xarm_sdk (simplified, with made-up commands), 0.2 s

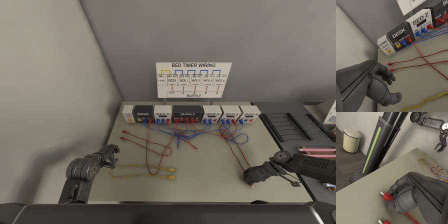R 220 -437 13, -14 -3 -99, -20 98 0, 8, tips 13 30 104, 17 51 105, 3 51 105, -10 47 103, -23 48 92. L 322 260 122, 3 -14 -99, -99 -17 0, 28, tips 13 -19 104, 17 -60 105, 3 -59 105, -11 -60 102, -23 -62 91. Base. Head 0 50. Camera 128 -2 703, 64 0 -77, 0 -100 0
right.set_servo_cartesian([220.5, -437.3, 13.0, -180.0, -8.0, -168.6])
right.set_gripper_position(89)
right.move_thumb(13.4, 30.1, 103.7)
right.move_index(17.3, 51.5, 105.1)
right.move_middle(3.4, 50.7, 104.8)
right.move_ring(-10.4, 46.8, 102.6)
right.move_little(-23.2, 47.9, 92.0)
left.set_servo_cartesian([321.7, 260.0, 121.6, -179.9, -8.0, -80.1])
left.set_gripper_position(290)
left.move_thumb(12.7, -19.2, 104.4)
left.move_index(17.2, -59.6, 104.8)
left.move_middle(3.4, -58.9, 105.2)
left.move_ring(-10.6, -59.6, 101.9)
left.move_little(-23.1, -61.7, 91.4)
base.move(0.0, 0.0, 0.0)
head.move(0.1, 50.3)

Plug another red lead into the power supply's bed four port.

right.set_servo_cartesian([220.4, -437.1, 12.7, -179.9, -8.0, -168.6])
right.set_gripper_position(0)
right.move_thumb(15.8, 55.5, 91.1)
right.move_index(17.0, 36.1, 99.0)
right.move_middle(4.1, 43.0, 101.8)
right.move_ring(-9.9, 43.8, 101.1)
left.set_servo_cartesian([321.5, 260.1, 121.7, -179.9, -8.0, -80.1])
left.set_gripper_position(289)
left.move_thumb(12.6, -19.3, 104.4)
left.move_index(17.2, -59.5, 104.8)
left.move_middle(3.4, -59.3, 104.7)
base.move(-0.2, -0.1, 0.0)
head.move(0.0, 50.3)
